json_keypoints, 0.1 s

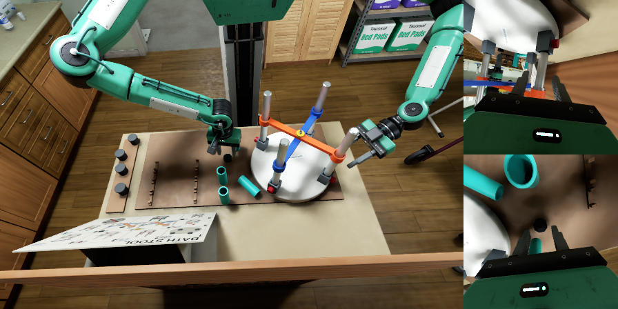R 444 -125 60, 0 2 -100, -26 -97 -1, 45. L 569 245 153, 26 -82 -51, 95 30 0, 50. Base. Camera 916 -107 766, -54 0 -84, 8 100 -5
{"right": {"points": [444.0, -126.6, 180.0, 452.2, -93.2, 60.5, 435.5, -156.3, 59.6]}, "left": {"points": [538.1, 343.1, 214.6, 602.8, 255.3, 153.4, 535.8, 234.0, 153.5]}, "base": [0.0, 0.0, 0.000]}

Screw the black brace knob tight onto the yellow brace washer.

{"right": {"points": [444.0, -125.4, 176.4, 452.2, -92.2, 56.8, 437.1, -155.8, 56.0]}, "left": {"points": [540.6, 338.8, 209.7, 605.0, 250.4, 149.0, 538.0, 229.2, 149.5]}, "base": [0.1, 0.1, 0.000]}
